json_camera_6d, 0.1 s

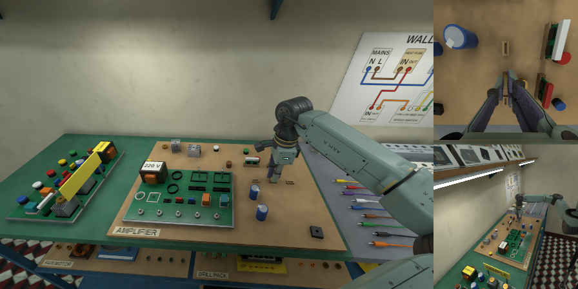R 199 108 610, 0 79 62, 6 -62 79, 7. Base. Head 4 38. Camera 505, 0 -79 -62
{"arm": {"position": [0.199, 0.108, 0.610], "rotation": [-0.998, -0.039, 0.050, 0.063, -0.615, 0.786], "gripper": 0.007}, "base": [0.000, 0.000, 0.000], "head": [0.068, 0.663]}

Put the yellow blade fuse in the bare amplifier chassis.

{"arm": {"position": [0.199, 0.102, 0.605], "rotation": [-0.998, -0.039, 0.050, 0.064, -0.615, 0.786], "gripper": 0.000}, "base": [0.000, 0.000, 0.000], "head": [0.068, 0.663]}
